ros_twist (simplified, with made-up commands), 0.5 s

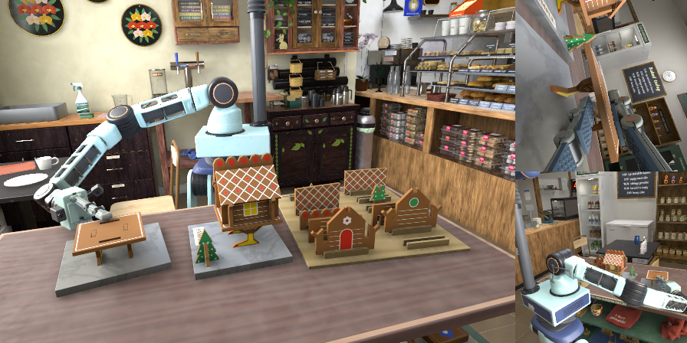R 563 -251 80, 61 79 1, -1 -1 100, 22. Base. Camera 1284 114 427, -95 0 -31, 1 100 -4

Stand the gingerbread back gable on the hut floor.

twist: {linear: {x: -0.069, y: -0.052, z: 0.011}, angular: {x: -0.02, y: 0.07, z: 0.02}}
gripper: {position: 0.022}
cmd_vel: {linear: {x: 0.000, y: 0.000}, angular: {z: 0.000}}
